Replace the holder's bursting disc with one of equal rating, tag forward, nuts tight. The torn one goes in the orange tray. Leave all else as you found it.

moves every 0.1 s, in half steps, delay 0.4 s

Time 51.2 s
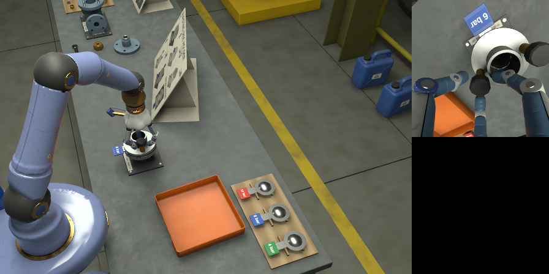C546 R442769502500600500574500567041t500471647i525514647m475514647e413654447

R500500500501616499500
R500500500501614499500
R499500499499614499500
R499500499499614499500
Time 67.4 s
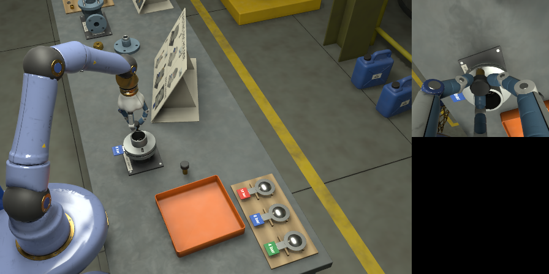C546 R434769524500600500592500460025t500480646i517510646m481511646e400662464

R503500497500384503500
R504500499500384500500
R504500499500384500500
R503500500499386501500i474485484m524485485
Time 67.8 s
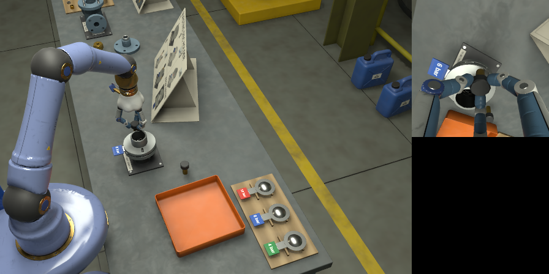C546 R433769523500600500590500543025t500480646i517510646m481511646e406661461

R503500500499386501500e523504492
R503500500500384500500
R503502500500384500500
R503502500500384500500
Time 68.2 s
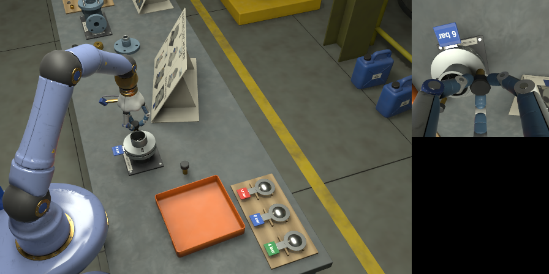C546 R433769523500600501526500597025t500480646i518510646m482511646e412661459

R503502500499386501500
R503502500499386501500
R503502500499384501500
R501502501500384500500
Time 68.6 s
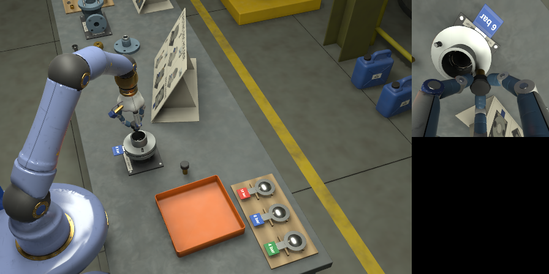C546 R433769523500600500444500583025t500480646i518510646m482511646e417662457

R500502500501384501500
R500502500499384501500
R500502500499386501500
R500502500499386501500
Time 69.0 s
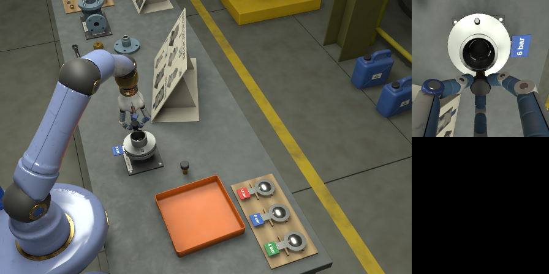C546 R434769523500600500401500513025t500480646i517510646m481511646e424664454

R500504500499392501500
R500502500500432500500
R500502500501474501500
hold
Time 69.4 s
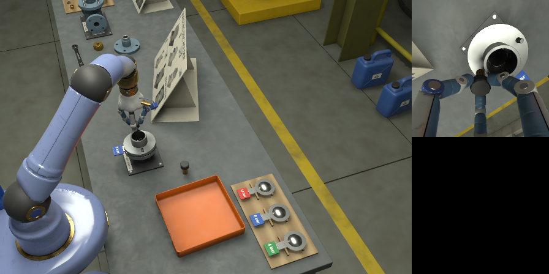C546 R434769523500600500426500433025t500480646i517510646m481511646e431667452

hold
Rt500516493i481487489m519488489
Rt500506498i493495497m507496497
Rt500499500i501500500m499500500
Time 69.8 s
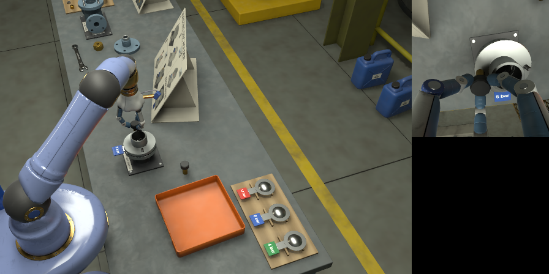C546 R434769523500600501469500405025t500480646i517510646m481511646e435669450

Rt500499500i501501500m499500500
R499504499t500498500i501501500m499501500
Rt500498500i501501500m499501500
Rt500495500i505503500m496502500
Rt500495500m496502500
Rm498501500
hold
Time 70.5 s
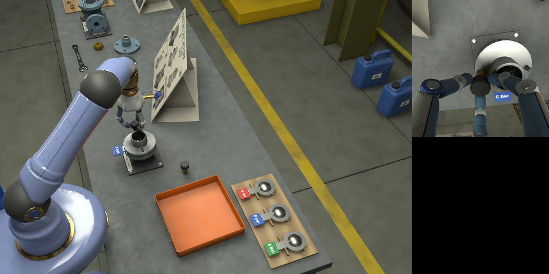C546 R434769523499600501469501405030t500477647i519512647m479512646e435669450

R500498500499508499500i501500500
R500498500499548499500
R500500500500590500500
R500500500501612499500
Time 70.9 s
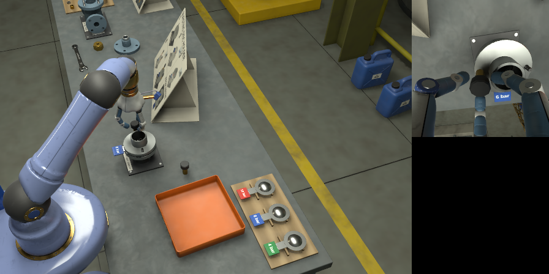C546 R434769523499600501469500405040t500472647i524514647m476514646e435669450

R501498499501616499500
R500498500500616500500
R500498500500614500500
R500500500499614499500
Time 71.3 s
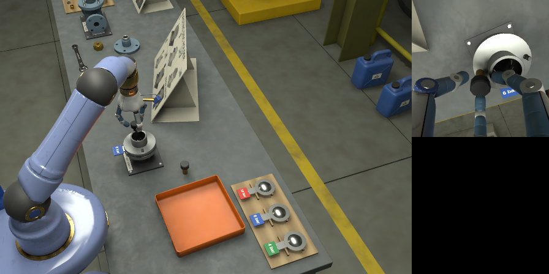C546 R434769523500600500439500421040t500472647i524514647m476514646e432668452

R500500500500616497500
R500500500501616499500
R500498500500614500500
R501498499500616500500
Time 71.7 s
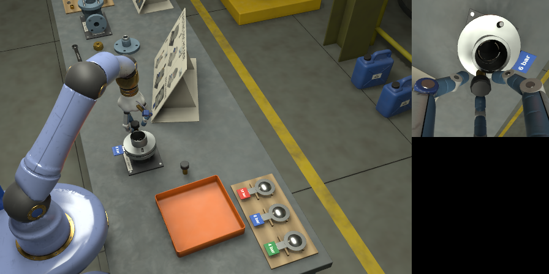C546 R434769523499600500400499495041t500472647i524514647m476514646e426664454

R500500500500616500500
R500500500500614500500
R500498500499614499500
R500498500499616499500e464496514
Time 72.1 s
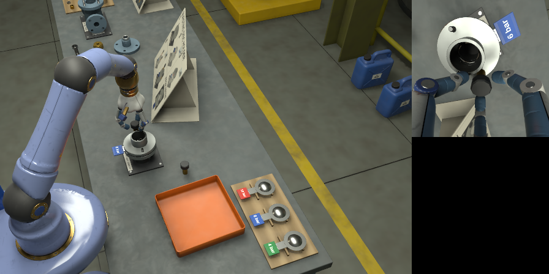C546 R434769523500600500431499572041t500472647i524514647m476514646e419662456

R500498500501616499500
R500500500501614499500
R501500499500614500500
R500500500500616500500
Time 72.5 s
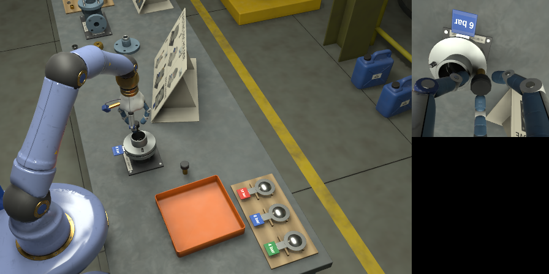C546 R434769523499600500509500600041t500472647i524514647m476514646e414661458

R499500499499616499500
R499500499499614499500
R500498500501614499500
R500498500501616499500
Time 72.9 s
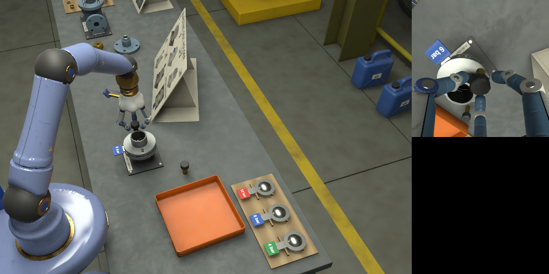C546 R434769523499600500581500558041t500472647i524514647m476514646e407661461

R500498500500616500500
R500500500500614500500
R500500500499614499500
R500500500499616499500
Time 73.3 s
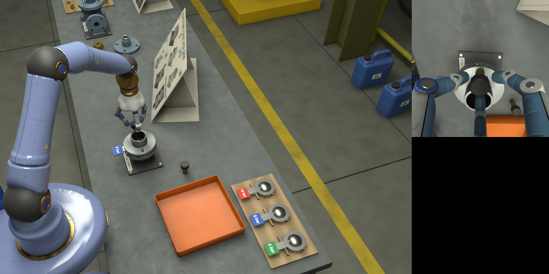C546 R434769523500600500597501477041t500472647i524514647m476514646e401661464

R500500500500616500500
R500500500500616500500
R500500500499606499500e464514517
R499498501499566499500
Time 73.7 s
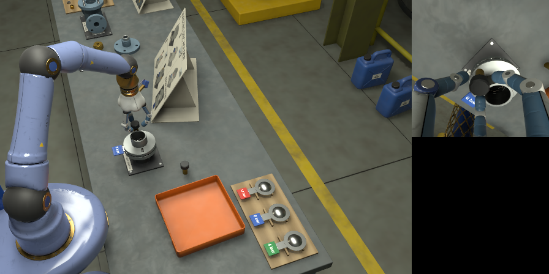C546 R434769523499600500546500411041t500472647i524514647m476514646e395663466

R499500501500524500500
R501500499
hold
Rt500503500i497498500m502499500
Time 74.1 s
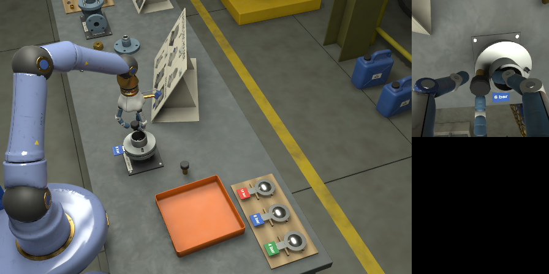C546 R434769523500600500459500409041t500472647i524514647m476514646e388666470

Rt500505500i495497500m504498500
Rt500505500
Rt500505500i495497500m504498500
Rt500505500i495497500m504498500
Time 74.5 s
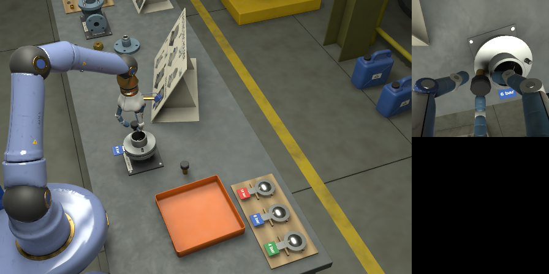C546 R434769523499600500455500411041t500472647i524514647m476514646e388666470

Rt500505500i499500500m501499500
Rt500506498i492495496m507496497
Rt500512494i484490491m516491492
R500500500500494500500t500517491i477487486m522487487
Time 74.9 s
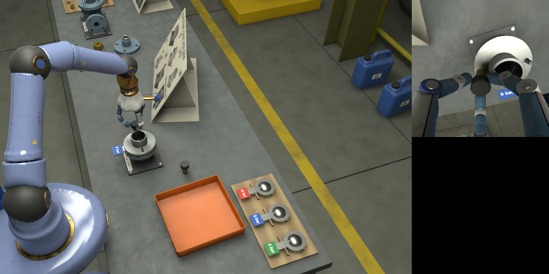C546 R434769523499600500456500410030t500477647i520511647m479512646e388666470

R500498500500454500500m521488488
R500498500500410500500i479488487
R499498499500388500500t500515492
R499498499500384500500i480487488
R500498500500384500500
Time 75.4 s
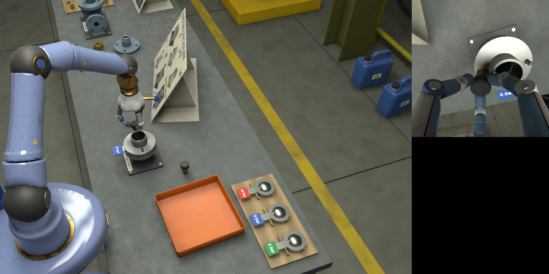C546 R434770523499600500461500408026t500480646i518511646m481511646e388666470

R501498499501384501500
R501496499501384501500
R501496499500386500500
R500498500500386500500t500516492i480489488m521491488
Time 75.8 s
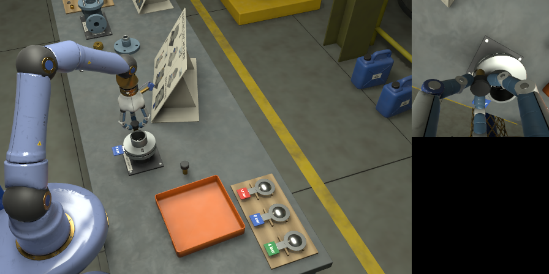C546 R434770524500600500549500413026t500480646i518510646m481510646e395663467

R501498499500384503500
R501496499500384503500
R501496499500386500500
R501496499500384500500
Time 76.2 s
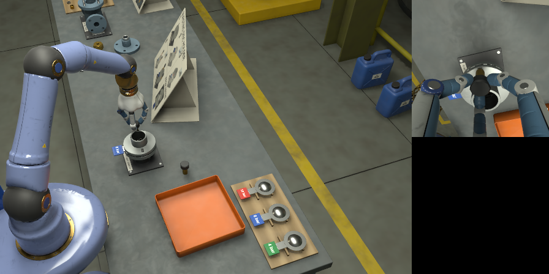C546 R433769524500600500598500480026t500480646i518510646m481510646e401661464

R503496500500384500500
R503496500499384501500
R501496501499384501500
R501496501500386503500
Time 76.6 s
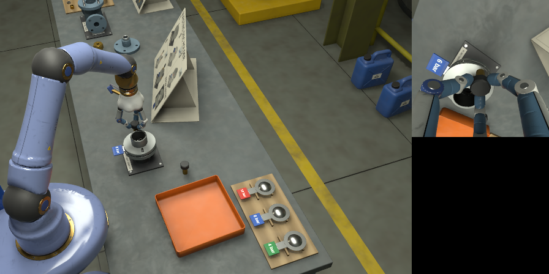C546 R433769523500600500585500552026t500480646i518510646m481510646e406661462

R501496501501386501500
R501496501500384500500
R501496501500384500500m520491490
R501496501499384501500e522506491
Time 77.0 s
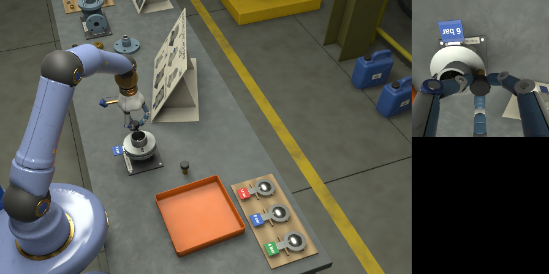C546 R433769523500600500516500599026t500479646i518509646m481510645e412661459

R501496501499386501500
R500496503500386500500
R500496503501384501500
R499496501500384503500
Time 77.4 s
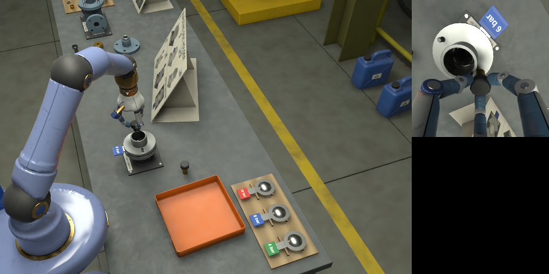C546 R434769523500600500436500577026t500480646i518510646m482510645e418662456

R499496501499386501500
R499496501500386500500
R499496501501384501500
R499496501500384503500
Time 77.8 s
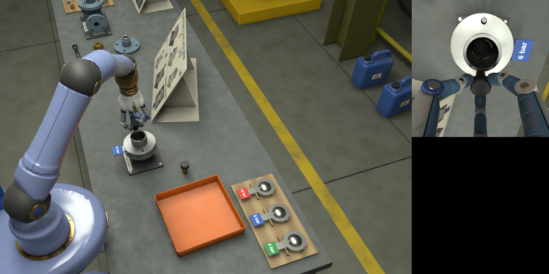C546 R434769523500600500400500502026t500480646i519510646m482511646e423664454

R499496501500392500500
R499496501500432500500
R497496500500474500500
Ri478489488m520489489
